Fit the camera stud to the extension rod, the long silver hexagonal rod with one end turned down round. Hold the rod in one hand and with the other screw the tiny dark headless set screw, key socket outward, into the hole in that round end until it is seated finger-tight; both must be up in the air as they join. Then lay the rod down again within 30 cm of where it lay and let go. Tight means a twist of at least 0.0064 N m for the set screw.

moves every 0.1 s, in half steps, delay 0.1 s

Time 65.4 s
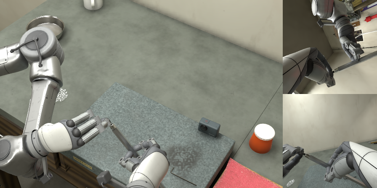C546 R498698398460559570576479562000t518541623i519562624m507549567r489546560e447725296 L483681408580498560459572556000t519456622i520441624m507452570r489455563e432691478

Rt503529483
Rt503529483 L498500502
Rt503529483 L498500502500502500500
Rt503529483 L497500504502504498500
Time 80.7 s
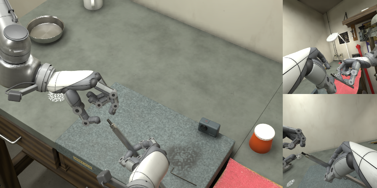C546 R498698398460559570576479562000t518541623i519562624m507549567r489546560e448725296 L483680408558572463419547464014t516471622i518428623m507453580r489457571e392638491

Rt502530482 L498498500438420540500e532492423
Rt502530482 L500498500438420541500
Rt502529482 L500496500436420541500
Rt502529482 L498496500436420539500
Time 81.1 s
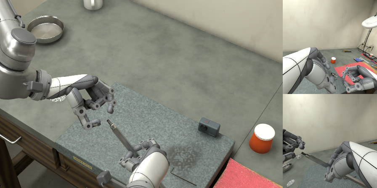C546 R498698398460559570576479562000t518541623i519562624m507549567r489546560e448725296 L483680408559572463451496413014t516471622i518428623m507453580r489457571e399638477

Rt502529482 L500498500436420539500
Rt502530482 L500498500436420539500
Rt502530482 L502496500434420539500
Rt502529482 L502496500434420539500e542538483
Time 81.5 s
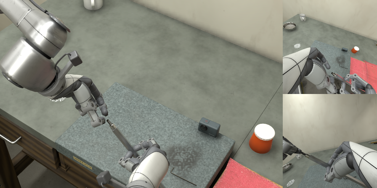C546 R498698398460559570576479562000t518541623i519562624m507549567r489546560e448725296 L482680408559572464512448415014t516471622i518428623m507453580r489457571e407643470

Rt502529482 L502496502434420541500
Rt502529482 L502498502434420539500
Rt502530482 L501498504434420539500
Rt502530482 L501498504434420539500
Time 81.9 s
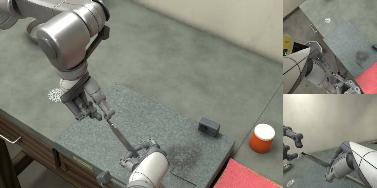C546 R498698398460559570576479562000t518541623i519562624m507549567r489546560e447725296 L482679407559572464565431469014t516471622i518428623m507453580r489457571e414652473

Rt502529482 L503496505432420538500
Rt502529482 L501498504432420538500e511546575
Rt502529482 L501498504432420538500
Rt502530482 L501498504432420538500
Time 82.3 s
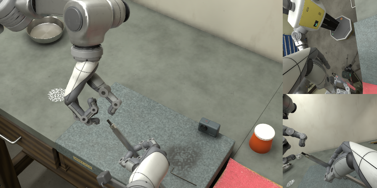C546 R498698398460559570576479562000t518541623i519562624m507549567r489546560e447725296 L483679408559573464580455541014t516471622i518428623m507453580r489457571e415660488

Rt502530482 L501498504432420538500
Rt502529482 L502500502434422539500
Rt502529482 L502502502439426536500
Rt502529482 L504504501446436531500
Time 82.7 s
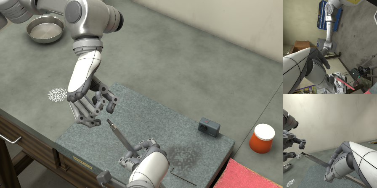C546 R498698399460559570576479562000t518541623i519562624m507549567r489546560e447725296 L483680408558573465547505588014t516471622i518428623m507453580r489457571e410668506

Rt502530482 L504504501455448524500
Rt502530482 L504504499467462516500
Rt502529482 L504504499478476508500
Rt502529482 L502502498489488504500
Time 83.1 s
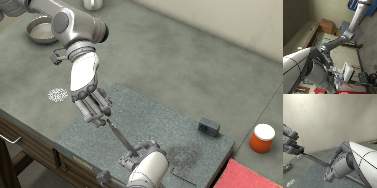C546 R498698399460559570576479562000t518541623i519562624m507549567r489546560e447725296 L484681407559573464512537592014t516471622i518428623m507453580r489457571e405669513

Rt502529482
Rt502530482 L500498502498498500500
Rt502530482 L498498502
Rt502529482
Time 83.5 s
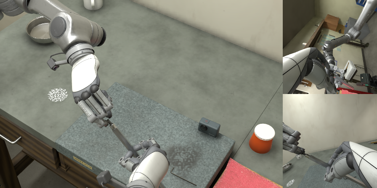C546 R498698399460559570576479562000t518541623i519562624m507549567r489546560e447725296 L485681407559572463508540591014t516471622i518428623m507453580r489457571e405669514

Rt502529482
Rt502529482 L498500502t500496500i500503500
Rt502530482 Lt501495500i501505500
Rt502530482
Rt502529482 L496498501t501495500i501505500
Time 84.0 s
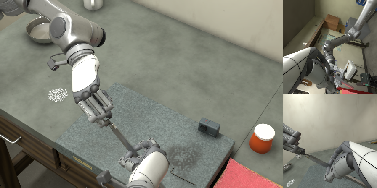C546 R498698399460559570576479562000t518541623i519562624m507549567r489546560e447725296 L485681407559572463508540591008t517467622i518431624m507453580r489457571e405670514

Rt502529482 Lt501495500i500505500
Rt502529482 Lt501495500i500505500
Rt502530482 Lt501496500i500505500
Rt502530482 Lt501496500i501505500
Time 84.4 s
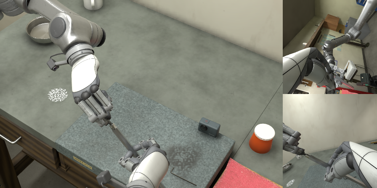C546 R498698399460559570576479562000t518541623i519562624m507549567r489546560e447725296 L484681407559572463508540591000t518461622i519437624m507453580r489457571e405670514

Rt502529482 Lt501496500i501505500
Rt502529482 Lt501496500i501505500
Rt502529482 Lt500499500i500501499
Rt502530482 Lt500497499i500503498m500500499r500500499
Rt502530482 L498500502502502498500t500496498i500504497m500500497r500500497
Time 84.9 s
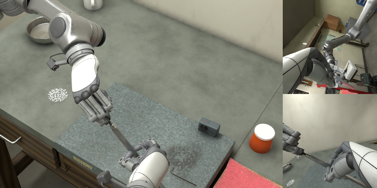C546 R498698398460559570576479562000t518541623i519562624m507549567r489546560e447725296 L484681407559572463508540591000t518458623i520441624m507453580r489457571e405670514

Rt502529482 L498500502507506497500t501495498i501505498
Rt502529482 L498500500512514492500t500495498m500500497r500500497
Rt502529482 L498498500519522487500m500500497r500500497
Rt502530482 L498498500528532483500m500500497
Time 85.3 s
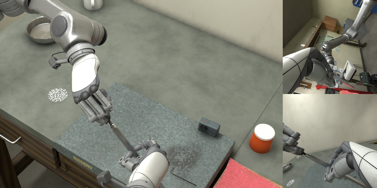C546 R498698398460559570576479562000t518541623i519562624m507549567r489546560e447725296 L484681407559572464516534593000t518458622i520442623m507453576r489456567e407670512

Rt502529482 L496498497534542480500t500494498i500505498m500500497r500499497
Rt502529482 L496498497543552475500t501493497i501506497m500500497
Rt502530482 L498498498548560470500t501492497m500500497r500499497
Rt502530482 L498500498552564469500
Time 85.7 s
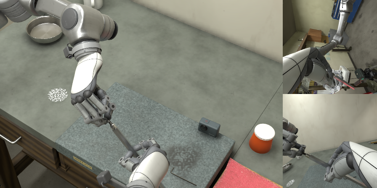C546 R498698399460559570576479562000t518541623i519562624m507549567r489546560e447725296 L484681407559572464549504587000t518458622i520442623m507453572r489456564e413669502

Rt502530482 L496500499555564467500t501492497m500500497r500499498e526464413
Rt502529482 L496498499555562467500
Rt502529482 L496498499555564467500t501492497m500499498r500499498
Rt502530482 L496498499555564467500
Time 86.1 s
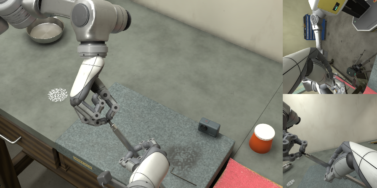C546 R498698398460559570576479562000t518541623i519562624m507549567r489546560e447725296 L484681407559572463577462551000t518457622i520442623m507452569r489454562e417661486

Rt502530482 L498500500555564465500
Rt502530482 L496500499555564465500
Rt502529482 L496500499555564467500
Rt502530482 L496498501555562467500
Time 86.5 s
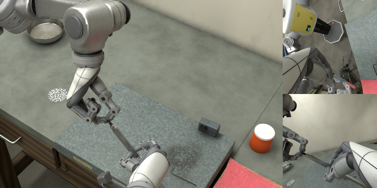C546 R498698398460559570576479562000t518541623i519562624m507549567r489546560e447725296 L484681407559571462575434493000t518457622i520442623m507452568r489454560e416654474

Rt502530482 L496500499555562465500
Rt502530482 L496500501555564465500
Rt502530482 L496500501555564467500
Rt502530482 L498500502555564467500e470466488
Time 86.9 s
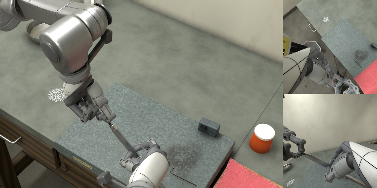C546 R498698398460559570576479562000t518541623i519562624m507549567r489546560e447725296 L484681407559572463543433439000t518457622i520442623m507452568r489454560e411647470

Rt502530482 L498500502555564465500
Rt502530482 L496498501555564465500
Rt502529482 L496500501555564467500
Rt502530482 L498500502553564467500
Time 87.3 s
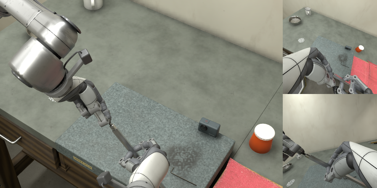C546 R498698398460559570576479562000t518541623i519562624m507549567r489546560e448725296 L484681407559572464493460409000t518457622i520442623m507452568r489454560e403640472

Rt502530482 L498500502553564467500
Rt502530482 L498500502553564467500
Rt502529482 L498500502553564467500
Rt502529482 L498500502553564467500
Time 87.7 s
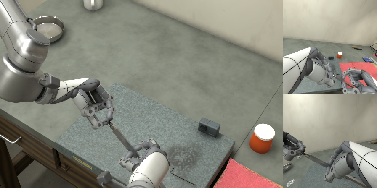C546 R498698398460559570576479562000t518541623i519562624m507549567r489546560e448725296 L484681407559572464446502416000t518457622i520442623m507452568r489454560e397637479

Rt502530482 L498500502553564467500e479500549
Rt502530482 L498500502551564467500
Rt502530482 L498500502551564467500
Rt502530482 L497500504550564469500
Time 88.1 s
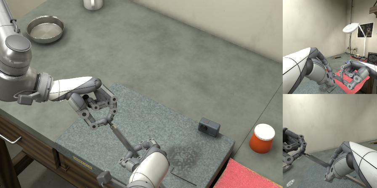C546 R498698398460559570576479562000t518541623i519562624m507549567r489546560e447725296 L484681407560572464421544457000t518457622i520442623m507452568r489454560e393638490

Rt502529482 L499500504552566469500e484518556
Rt502529482 L499500504553566467500
Rt502530482 L498500502551566467500
Rt502530482 L498500502550564469500
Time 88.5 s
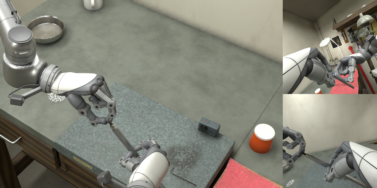C546 R498698398460559570576479562000t518541623i519562624m507549567r489546560e447725296 L484681407559572465428567516000t518457622i520442623m507452568r489454560e388641500

Rt502530482 L500498502550564469500
Rt502530482 L500498500548562470500
Rt502529482 L498498500543556473500
Rt502530482 L498498500536546478500
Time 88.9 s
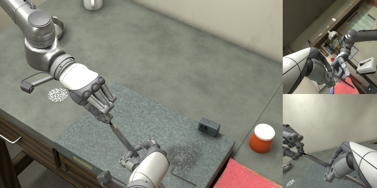C546 R498698399460559570576479562000t518541623i519562624m507549567r489546560e447725296 L484681407559572464462564566000t518457622i520442623m507452568r489454560e383635495

Rt502530482 L500498502530536483500e512496480
Rt502530482 L501498504521526487500
Rt502530482 L499500504514516492500e512502488
Rt501529482 L498498502507508495500
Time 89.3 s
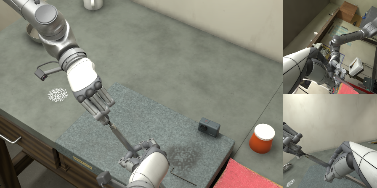C546 R498698398460559570576479562000t518541623i519562624m507549567r489546560e447725296 L485681407559572464487552584000t518457622i520442623m507452568r489454560e384634492

Rt501529482
Rt501530482 L498498500
Rt501530482
Rt501530482 Lm500500499r500499500
